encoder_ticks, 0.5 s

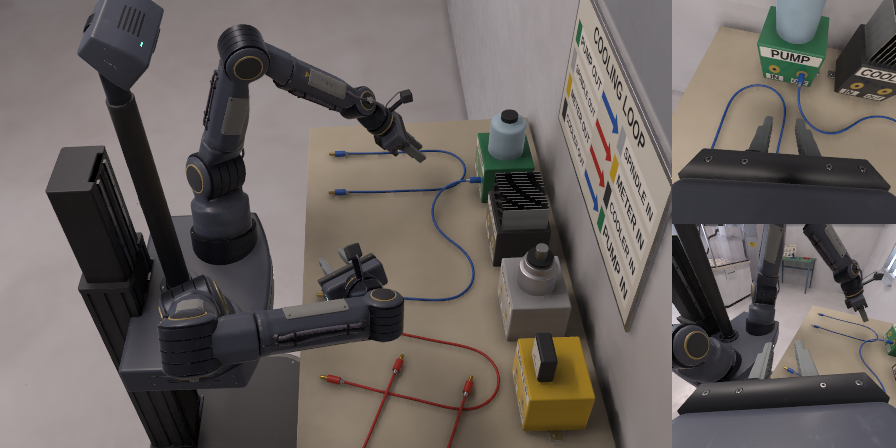R joints 65 30 72 95 20 95 71, 342 -174 287, -39 86 -34, 89 45 11, 30. L joints -46 29 -66 112 -128 -14 -53, 538 299 134, 64 8 -76, 13 -99 0, 32. Torso joints 488. Base. Camera 415 -1143 1386, -4 69 -72, 100 0 -6
2792,2387,2864,3133,2276,3134,2861,30,1527,2373,1296,3328,593,1894,1440,32,488,0,0,2048

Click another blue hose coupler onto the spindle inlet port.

2562,2494,2796,3112,2089,3141,2864,30,1505,2372,1270,3334,585,1888,1452,32,487,0,0,2048
